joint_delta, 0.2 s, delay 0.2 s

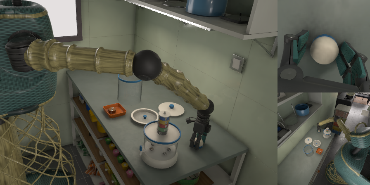R joints 98 35 38 66 -60 -51 -106, 887 -425 20, 0 -1 -100, 84 54 0, 72. Torso joints 778. Base. Camera 162 -1319 884, 33 82 -47, 94 -33 7

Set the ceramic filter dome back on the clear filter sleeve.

R500501500499501500498442 B500500500
